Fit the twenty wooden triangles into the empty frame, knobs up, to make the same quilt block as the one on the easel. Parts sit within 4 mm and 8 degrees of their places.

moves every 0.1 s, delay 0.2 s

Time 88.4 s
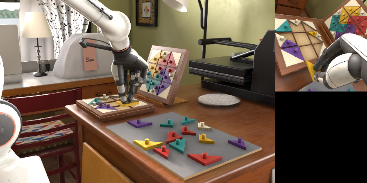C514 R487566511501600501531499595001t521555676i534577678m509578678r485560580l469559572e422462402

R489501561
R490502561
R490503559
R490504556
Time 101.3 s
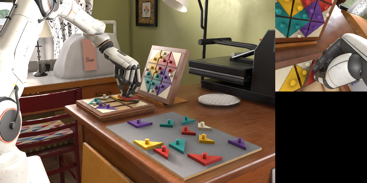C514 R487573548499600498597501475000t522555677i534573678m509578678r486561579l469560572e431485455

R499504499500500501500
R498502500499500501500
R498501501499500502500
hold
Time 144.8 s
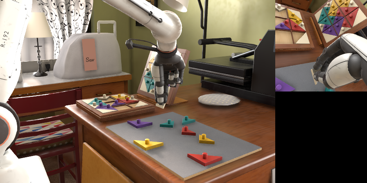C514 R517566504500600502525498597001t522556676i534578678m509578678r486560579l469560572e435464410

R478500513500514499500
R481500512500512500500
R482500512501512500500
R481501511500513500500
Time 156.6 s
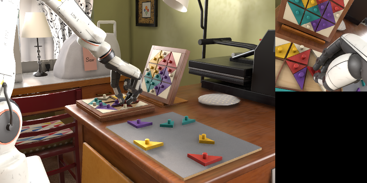C514 R487576532497599511595499532003t522552676i534577678m509575677r486561580l469559572e427466422

R501500499497500498500
R499502502493500496500
R498503504493500495500
R498502503495500496500
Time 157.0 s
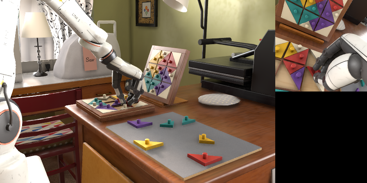C514 R488576531499600508595499532003t522552676i534577678m509575677r486561580l469559572e427466424

R499501501497500498500
hold
R500501499
hold
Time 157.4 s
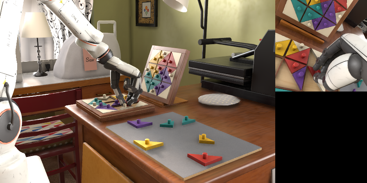C514 R488577532503600501595497532003t522552676i534576678m509575677r486561580l469559572e428467427

hold
Rt500505498i499500499m500502499r500499502l501499502
R500500499t500496500i501509501m500510501r500499505l501497507
Rt500490501i501511501m500513501r500497512l501498508
R501499499t500488501i500512500m500513501l501498509
R500498498t500490500r500499507
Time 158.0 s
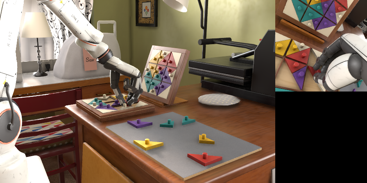C514 R487577532503600501594497533010t521551676i534582678m509582677r486559584l469557577e427467427

R500496499t500497500
R500490499l500500501
R500484498t500501500l500500501
R502481496t500501500
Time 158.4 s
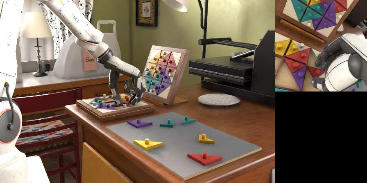C514 R488576532503600501595497533030t521540677i534591678m509592678r486557593l470556584e427467426

R507482491
R516486481500499500500
R525490470
R532495461500499501500
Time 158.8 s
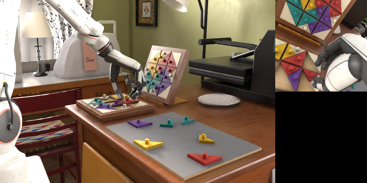C514 R490568529503600501594497533029t521541677i534591678m509592678r486557593l470556585e427465421

R537498456500498501500
R538501455
R539503455500499499500
R538506456500499499500
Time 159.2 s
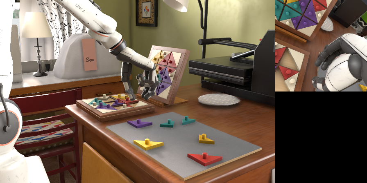C514 R504567512502600501593498535029t521541677i534591678m509592678r486557594l470556585e427463411

R536508457500499499500
R529508464500499499500
R522508473
R514507483499500499500
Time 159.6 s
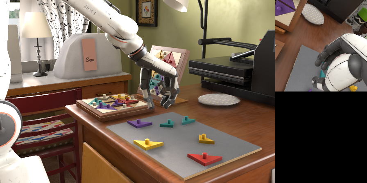C514 R521570494502600502593497537029t521541677i534591678m509592678r486557594l470556585e427462406

R506505492
R502502497
hold
R500499499500500500500
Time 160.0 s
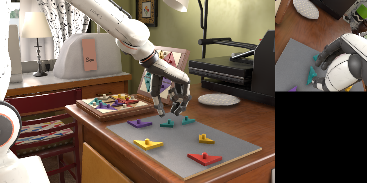C514 R526573488502600502593497538029t521541677i534591678m509592678r486557594l470556585e428463406

hold
hold
R499504499t500503500i500498500m500497500
R498509499t500505500i500496500m500495500
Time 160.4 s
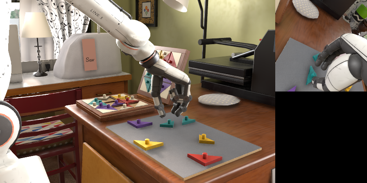C514 R526573488502600501593497538029t521541677i534591678m509592678r486557594l470556585e428463406

R499512499t500505500i500496500m500495500
R499511499t500505500i500495500m500495500
R499510499t500504500i500495500m500495500
R500507499t500504500i500495500m500495500
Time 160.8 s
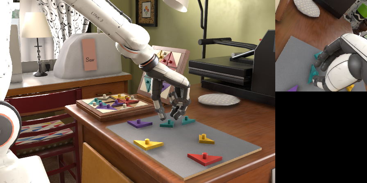C514 R526577488502600501593497538020t522546677i534587678m509587678r486557594l470556585e430463408

R500503499t500504500i500495500m500495500
Rt500505500i500495500m500495500
Rt500506500i500495500m500498500
Rt500506499i500495500m500500499
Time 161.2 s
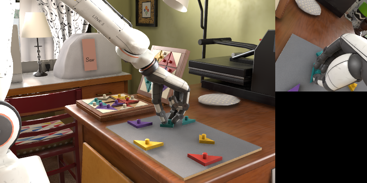C514 R526579488502600501593497538010t522550677i534581678m509581678r486557594l470556585e430463408

Ri499495500
Rt500504499i499499499m500496499l501500499
R500502499t500507497i499498498m500493498r500500497l501500497
Rt501510497i499497498m499493498r500500496l501500496
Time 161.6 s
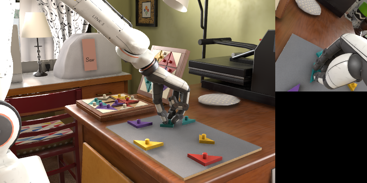C514 R526579488502600501593497538003t522554677i534576679m509581678r486557594l470556585e430463408

R500500499r500500496l501501496
R500493499r500500496l501501496
R500484499r500500496l501501497
R497477501500498500500r500501496l500501497
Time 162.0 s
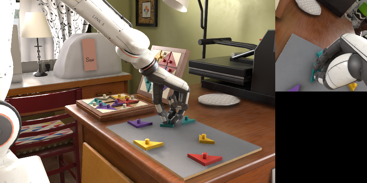C514 R526579488502600501593498538001t522555676i534576678m508579678r486557589l470556580e430463408

R493476505500495500500r500501496l500501497
R486477513500489500500
R478482520500482500500r499501496l500501497
R471488526500477500500
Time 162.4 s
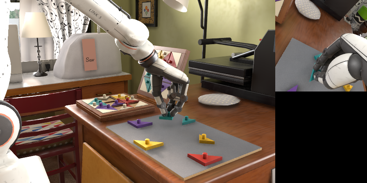C514 R524570490503600501590497543000t522556676i534576678m508578678r486558584l470558576e426462404

R468493529500475500500
R467496531500474501500t499508498r500502498l500501499
R467499531501474501500
R466500531502473501500
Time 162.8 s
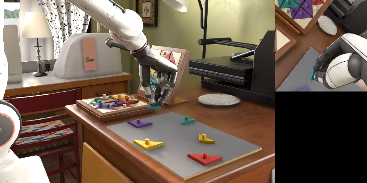C514 R511565501503600501571497571000t522556676i534576678m508578678r486559581l469559573e425462404

R465500532501473502500
R465499533501473502500
R465499533502472502500
R465500532502472502500
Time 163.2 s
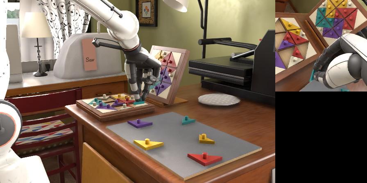C514 R497566515503600501537498593000t522556677i534576678m508579678r486560580l469560572e427463408

R465502532501473502500
R466503532501473502500
R467505530501474502500
R472506525501478502500
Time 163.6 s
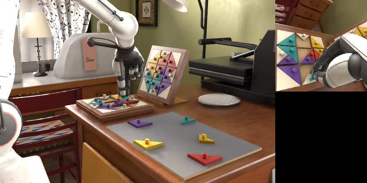C514 R481566530501600502496499600000t522556677i534576678m508579678r486560580l469560572e432465418

R477506520501482501500
R485504513501489501500
R493503506501495502500
R497501501501498502500
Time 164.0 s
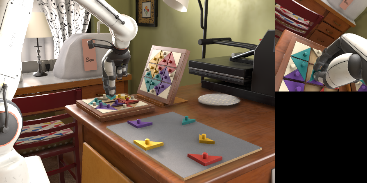C514 R470569541501600502466499594000t522556677i534576678m508579678r486560580l469560572e436469427

hold
hold
hold
R500500499
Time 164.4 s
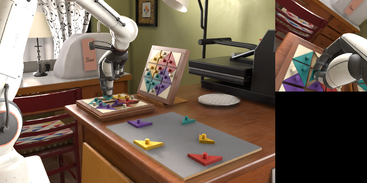C514 R469569542499600502463497593000t522556677i534576678m508579678r486560580l469560572e437469428

R501502498500498500500
R501504497500496500500
R501504496500496500500
R501504496500496500500t498508497r499501499
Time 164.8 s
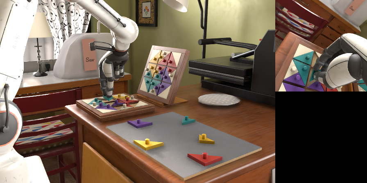C514 R469570541499600502460497592000t522556677i534576678m508579678r486560580l469560572e437470428

R502504497500496500500
R501504498
R500504498500499500500
R500505498
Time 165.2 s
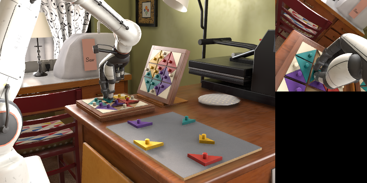C514 R470573540499600502456497590000t521556676i534576678m508579678r485561579l469560572e439471430

R501504499501500501500
R503501500503500502500
R504500499505500503500
R502500497508500504500
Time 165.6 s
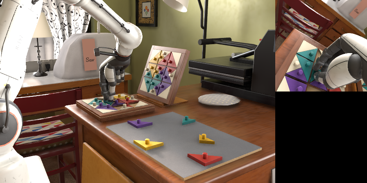C514 R471574541497600504456495589000t521556676i534576678m508579678r485561579l469560572e440471430

R501501497507500504500
hold
R499500498501500501500
R500499495
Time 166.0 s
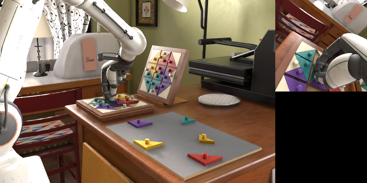C514 R471575540493599512456486589000t521555676i534576678m508579678r485561579l469560572e441471429

R501499493
R500500494499500499500
R498501499495500497500
R497502502493500495500t499506498i499498499
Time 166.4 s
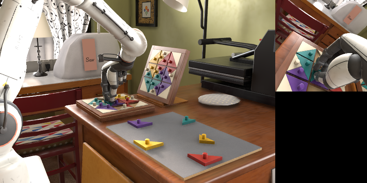C514 R471575539493599512456486589000t521556676i534576678m508579678r485561579l469560572e441471428

R498503503493500495500
R498501502495500497500
Rt499505498
hold
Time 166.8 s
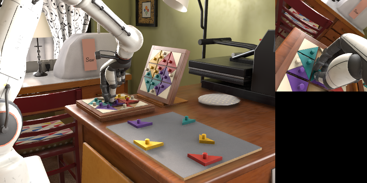C514 R471576540499600503456497590000t521556676i533576677m508579678r485561579l469560572e440471431

hold
Ri500499500
hold
Rt499504499m500497499
